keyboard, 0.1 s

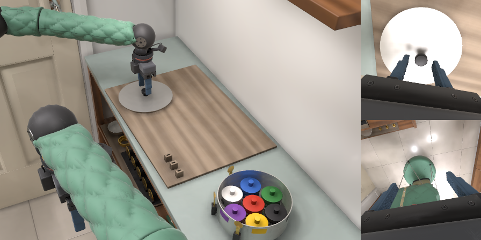R -224 714 588, 0 100 0, 45 0 -89, 110. L -124 919 1308, 0 100 0, 46 0 -89, 52. Base. Camera 975, 0 63 77, 100 -1 0

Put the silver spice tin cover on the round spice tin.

L> f5
